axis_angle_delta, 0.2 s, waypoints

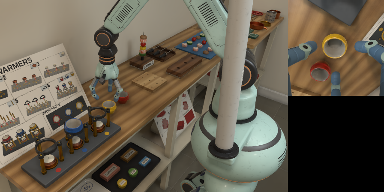R 417 155 95, -1 1 -100, 100 -1 -1, 71, tips 0 -44 146, 38 22 146, -38 21 147. Base. Camera -229 873 737, 45 -70 -55, -81 -58 6

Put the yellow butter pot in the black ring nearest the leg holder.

position: 0.1 -0.7 -2.7; rotation: -0.85 -0.52 -0.10 0.4; gripper: 7.2; thumb: 0.0 0.0 0.0; index: 0.0 0.0 0.0; middle: -0.1 0.1 0.0
base: 0.0 0.0 0.0
